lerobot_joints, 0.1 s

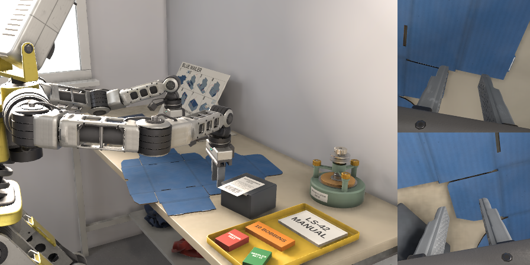R joints 84 30 -88 63 -91 85 -139, 568 -197 43, 0 7 -100, 12 99 7, 40. L joints 68 22 -49 63 59 -106 23, 567 190 62, -2 -5 -100, 11 99 -5, 40. Torso joints 337. Base. Camera -1 -1356 612, 38 87 -31, 92 -40 0
{"right_j1.pos": 84.5, "right_j2.pos": 29.9, "right_j3.pos": -87.8, "right_j4.pos": 63.5, "right_j5.pos": -90.9, "right_j6.pos": 85.2, "right_j7.pos": -139.5, "right_grip.pos": 36, "left_j1.pos": 68.3, "left_j2.pos": 21.7, "left_j3.pos": -49.3, "left_j4.pos": 62.5, "left_j5.pos": 59.1, "left_j6.pos": -106.1, "left_j7.pos": 22.9, "left_grip.pos": 36, "t1.pos": 336.9, "forward.pos": 0.0, "left.pos": 0.0, "turn_left.pos": 0.0}

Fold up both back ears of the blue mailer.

{"right_j1.pos": 82.8, "right_j2.pos": 29.5, "right_j3.pos": -88.2, "right_j4.pos": 62.6, "right_j5.pos": -91.8, "right_j6.pos": 83.2, "right_j7.pos": -139.9, "right_grip.pos": 36, "left_j1.pos": 72.6, "left_j2.pos": 12.4, "left_j3.pos": -51.2, "left_j4.pos": 45.3, "left_j5.pos": 56.6, "left_j6.pos": -99.3, "left_j7.pos": 16.7, "left_grip.pos": 36, "t1.pos": 337.6, "forward.pos": 0.0, "left.pos": 0.0, "turn_left.pos": 0.0}
